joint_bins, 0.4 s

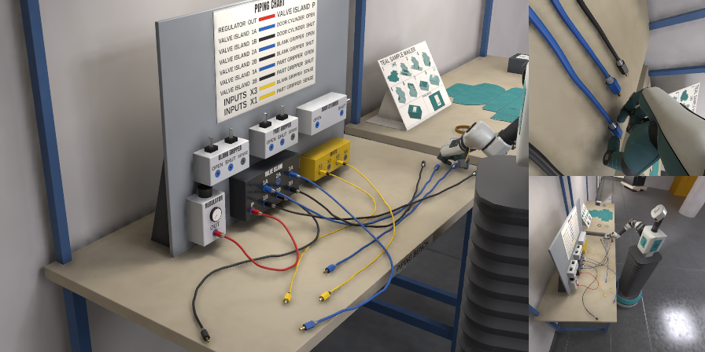R joints -50 66 84 -17 -36 76, 213 -686 3, -20 -55 -81, 94 -35 1, 12, tips 18 28 106, 17 66 108, 7 44 69, -10 40 60, -22 39 54. Torso joints 414. Base. Camera 175 1663 963, 27 -88 -40, -96 -29 -1

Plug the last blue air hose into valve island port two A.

135 120 141 120 94 104 32 128 128 128 128 128 128 128 128 130 128 128 129 128 128 129 128 128 128 128
